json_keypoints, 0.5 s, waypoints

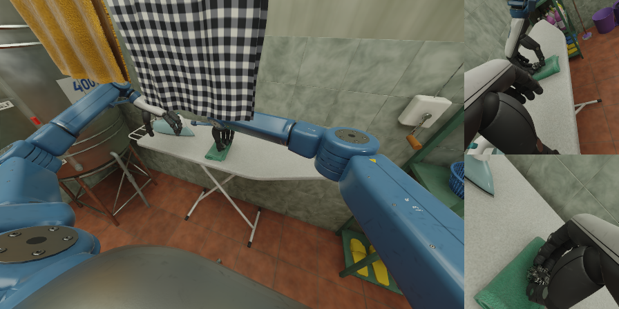R 764 363 920, -1 1 -100, 94 33 -1, 35, tips 22 36 177, 30 91 178, 6 93 178, -17 87 173, -39 90 155. L 656 632 1001, 2 -9 -100, -35 93 -9, 122, tips 21 5 176, 30 -138 178, 5 -138 178, -18 -139 173, -39 -138 151. Camera 136 38 1460, 70 28 -66, 37 -93 0
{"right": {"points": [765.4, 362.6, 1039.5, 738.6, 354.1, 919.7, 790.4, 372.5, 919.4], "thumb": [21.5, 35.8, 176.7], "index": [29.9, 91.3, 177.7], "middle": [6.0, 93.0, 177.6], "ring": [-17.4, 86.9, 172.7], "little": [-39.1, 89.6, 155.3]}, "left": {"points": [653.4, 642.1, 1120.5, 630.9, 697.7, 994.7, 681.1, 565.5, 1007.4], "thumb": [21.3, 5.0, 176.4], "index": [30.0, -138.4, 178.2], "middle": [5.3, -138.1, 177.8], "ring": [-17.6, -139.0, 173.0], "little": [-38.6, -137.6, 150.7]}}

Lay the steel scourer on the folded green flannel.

{"right": {"points": [765.5, 362.7, 1038.8, 733.4, 352.3, 919.0, 796.1, 374.6, 918.7], "thumb": [21.5, 33.2, 176.7], "index": [29.9, 100.1, 177.8], "middle": [6.0, 100.5, 177.8], "ring": [-17.4, 101.2, 172.7], "little": [-39.1, 102.6, 155.4]}, "left": {"points": [653.6, 642.3, 1120.2, 631.2, 697.6, 994.3, 681.2, 565.9, 1007.1], "thumb": [21.4, 4.6, 176.4], "index": [29.9, -138.4, 178.2], "middle": [5.5, -138.5, 177.8], "ring": [-17.5, -139.2, 173.0], "little": [-38.8, -139.0, 149.8]}}
